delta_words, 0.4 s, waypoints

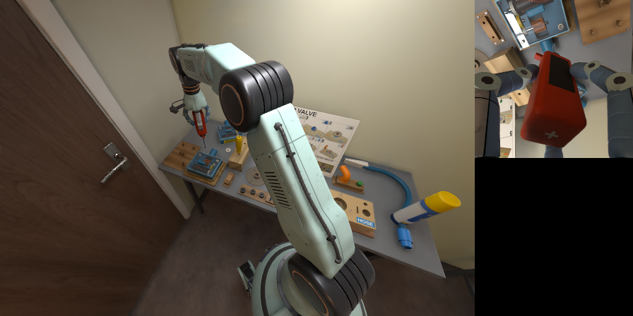R -164 442 548, 0 100 0, -30 0 95, 42, tips 0 -27 146, 26 15 146, -26 15 146. Base. Camera 690, 0 78 63, 100 0 0

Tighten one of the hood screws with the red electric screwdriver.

R left 34 down 5 near 9 cw 7 close 15t500519492i473485485m527487486 B500500500
